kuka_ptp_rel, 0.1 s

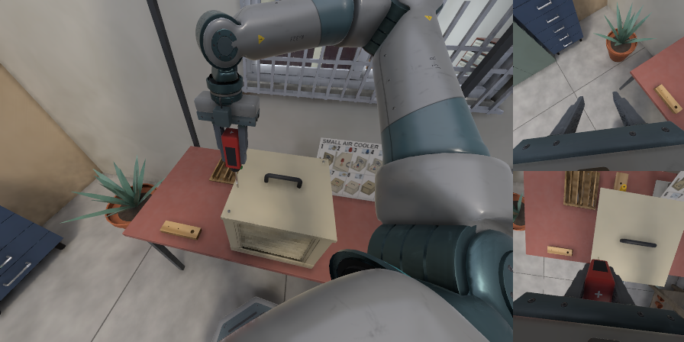R joints 121 38 -101 123 -66 85 122, 465 -150 464, 2 -1 -100, -64 -76 -1, 42. L joints 106 89 -98 137 -107 88 72, 460 485 374, 38 18 -91, 42 -91 0, 69. Torso joints 768. Base. Camera 123 -37 776, 61 -33 -72, -47 -88 0

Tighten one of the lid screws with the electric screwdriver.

R: PTP_REL {A1 0.24, A2 -1.33, A3 0.15, A4 0.65, A5 0.21, A6 -0.88, A7 1.75}
R: GRIP(31.9)
L: PTP_REL {A1 0.02, A2 -0.05, A3 0.02, A4 0.01, A5 0.02, A6 0.05, A7 0.04}
